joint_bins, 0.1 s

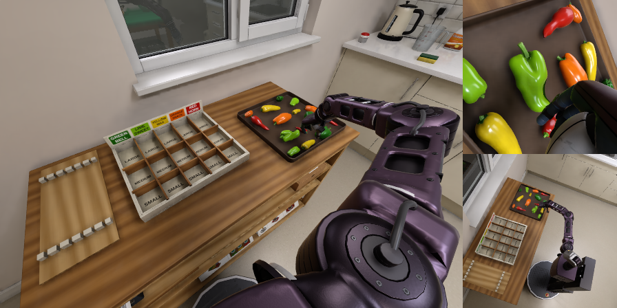R joints 88 85 -114 62 99 -39 -34, 385 -641 73, -21 -33 -92, 97 5 -24, 29, tips 13 10 105, 13 68 106, 5 36 63, -8 33 56, -18 33 50. Torso joints 685. Base. Head -34 49. Camera 114 -48 583, 54 -37 -75, -56 -83 0

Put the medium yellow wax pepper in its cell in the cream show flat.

122 126 127 126 134 134 124 72 128 126 128 128 128 128 128 129 130 128 128 130 128 128 128 128 128 128 128 128 128
